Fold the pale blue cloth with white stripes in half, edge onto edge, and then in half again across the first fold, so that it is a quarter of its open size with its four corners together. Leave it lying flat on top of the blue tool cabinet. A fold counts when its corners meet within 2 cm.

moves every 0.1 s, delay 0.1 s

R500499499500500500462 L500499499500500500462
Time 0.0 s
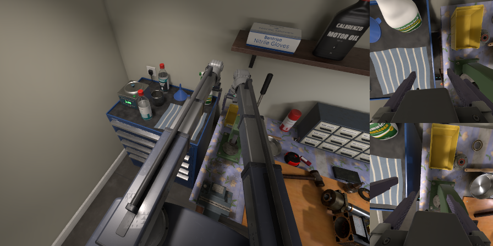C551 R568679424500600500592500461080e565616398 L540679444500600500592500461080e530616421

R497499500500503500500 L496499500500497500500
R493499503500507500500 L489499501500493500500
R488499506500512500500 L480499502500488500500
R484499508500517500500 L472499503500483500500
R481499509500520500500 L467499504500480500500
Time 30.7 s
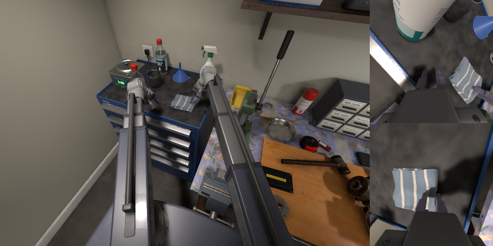C551 R512676437472595512588530463020e532616404 L456671430519587546573457552020e449616377

R502489498504501510492
R503493499
R504498498500500501500
R503503498498499496500
R504506498497500493500
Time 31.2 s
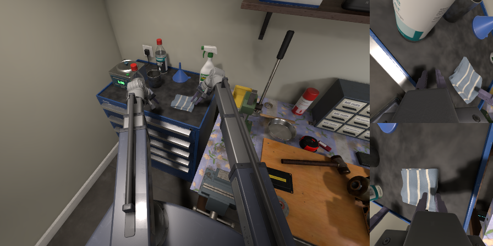C551 R513672437459590518582544464017e540616401 L456671430519587546573457552020e449616377

R504507498497500491500
R505507497496500490500
R505507497496500490500
R505506498495500489500
R504505498496500490500
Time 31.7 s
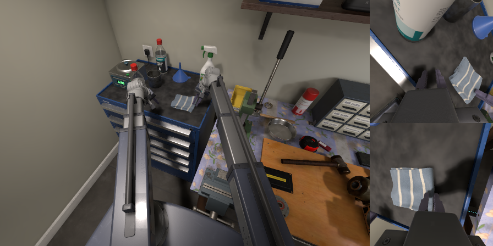C551 R515676436472595512588530462012e534616403 L456671430519587546573457552020e449616377

R503503498497500492500
hold
hold
hold
hold
R501498500506500500500 L500497498501500499500
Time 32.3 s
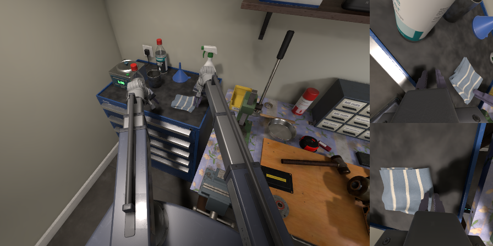C551 R516678435483598508590519461012e529616405 L456671430519587546573457552020e449616377

R501496500512501499500 L499496497503500499500
R501493498517502498500 L498494495504500498500
R500490499520502497500 L499493495505500498500
R501487499521502496500 L499492495505500498500
R501485499520502495540 L499492494505500498540
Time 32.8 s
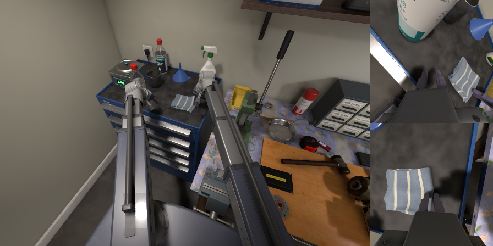C551 R516676435485596524590523463012e528616393 L456669429521585549573453550020e448616373

R500485497517503493540 L498491494506500497540
R497485494515503491540 L498490493506500497540
R495484489514503488540 L497488493507500497540
R494482484514504486540 L497487492508500497540
R493481481513505485540 L498486492508500496540
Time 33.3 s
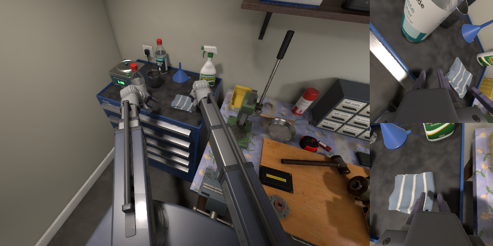C551 R515669433500584553592522467034e520616375 L455665426524578558570445545034e445616366

R493480479512505484536 L498486492508500496537
R493480480510504485500 L498486493508500497500
R494481482508504487500 L498488494507500498500
R495485487506504490500 L499491495505500498500
R496489491504503493500 L499493497503500498500
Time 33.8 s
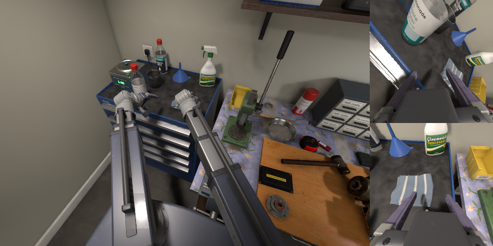C550 R511660424523570567593505463079e505616358 L453659423529568567567436537079e443616357

R499494495502501496500
hold
hold
L501499499
hold
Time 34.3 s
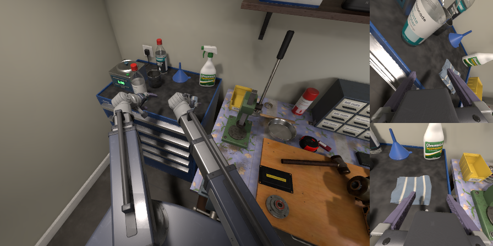C550 R510657422530566569592500460079e501616355 L453658422530566569565433535080e442616355

hold
hold
hold
hold
hold
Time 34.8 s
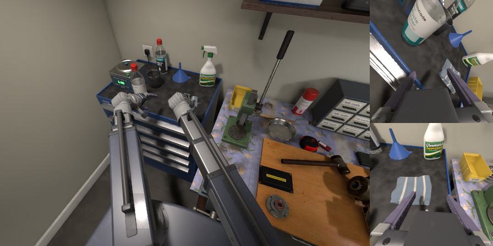C550 R510657422530566569592500460079e501616355 L453658422530566569566433536080e442616355

done
